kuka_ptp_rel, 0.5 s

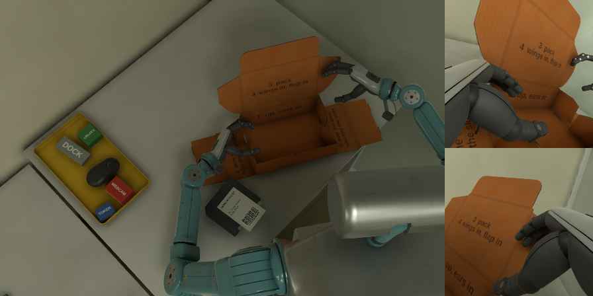R joints 41 32 -26 90 94 -39 -26, 605 -115 913, 21 72 -67, 70 37 61, 70, tips 15 4 125, 21 89 125, 5 88 125. L joints 17 32 -16 93 108 -39 -5, 515 137 834, -1 -96 -28, -99 5 -14, 61, tips 26 -12 125, 21 -86 125, 8 -90 125. Torso joints 237. Base. Camera -79 329 2180, 40 -7 -92, -18 -98 -1

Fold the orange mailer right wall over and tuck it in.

R: PTP_REL {A1 -26.30, A2 6.80, A3 13.53, A4 16.19, A5 12.88, A6 3.67, A7 -4.12}
R: GRIP(70.7)
R: SET_middle({middle_x -0.4, middle_y 0.5, middle_z 1.1})
L: PTP_REL {A1 0.04, A2 -0.02, A3 -0.01, A4 -0.08, A5 0.02, A6 -0.03, A7 -0.03}
L: GRIP(63.6)
